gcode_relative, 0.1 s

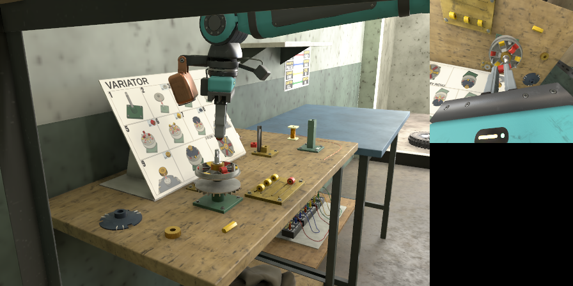R 569 -184 168, 7 -2 -100, -3 100 -2, 12. Camera 455 563 344, 16 -95 -26, -99 -16 -2

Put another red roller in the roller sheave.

G91 G1 X5.1 Y2.0 Z-11.6 A0.2 B0.5 C1.0 S10.4
